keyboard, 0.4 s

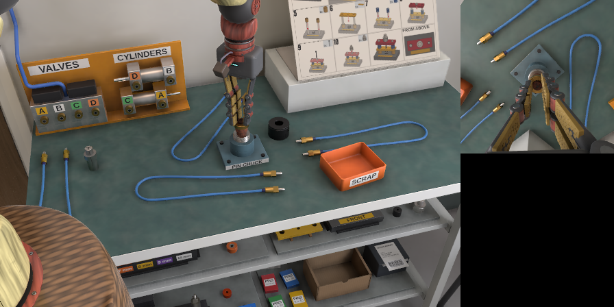R 3 683 961, 0 100 0, -89 0 46, 16. Camera 1651, -2 64 77, 100 3 0

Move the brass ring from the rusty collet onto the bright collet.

> a6 r30 s1 q1 x16
